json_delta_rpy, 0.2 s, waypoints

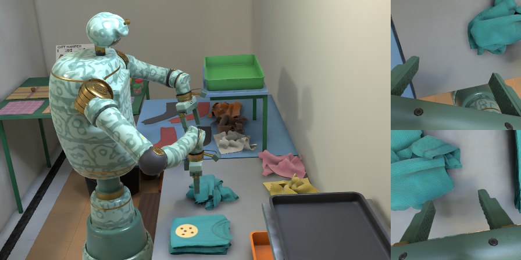R 384 -162 105, 1 1 -100, -1 -100 -1, 64. L 373 102 247, 21 -12 -97, -41 -91 2, 103. Base. Camera 417 -1736 1027, -2 92 -40, 100 0 -5

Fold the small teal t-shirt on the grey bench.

{"right": {"position": {"x": 1.6, "y": 6.4, "z": -18.0}, "rotation": {"roll": 0.2, "pitch": -0.2, "yaw": -0.2}, "grip": 0.50}, "left": {"position": {"x": 5.8, "y": 21.4, "z": 3.3}, "rotation": {"roll": -1.0, "pitch": -3.5, "yaw": -6.7}, "grip": 0.90}}
